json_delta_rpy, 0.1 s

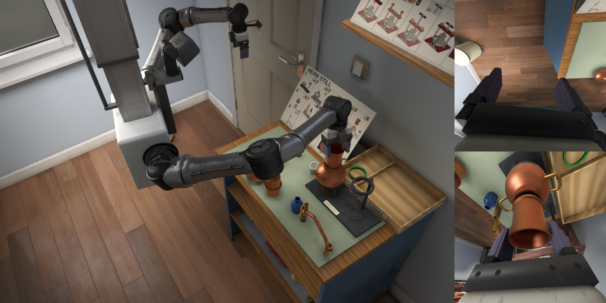R 657 -337 1110, -1 -26 -97, 100 -2 0, 64. L 516 326 1190, 0 0 -100, 0 -100 0, 94. Base. Camera 78 -1116 2115, 15 67 -73, 95 -30 -8

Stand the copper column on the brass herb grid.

{"right": {"position": {"x": -0.2, "y": -0.1, "z": -1.9}, "grip": 0.57}}
